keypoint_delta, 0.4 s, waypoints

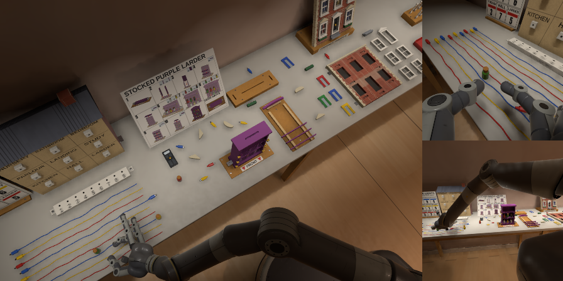R -348 1211 63, -85 47 23, 24 -6 97, 27, tips 0 -26 176, 30 125 157, 0 24 178, -30 124 157. Base. Camera 1300, 0 92 39, 100 0 0

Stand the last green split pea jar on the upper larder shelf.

R486502500498498486497499496t500500500i500501500m500501500r500500500 B500500500
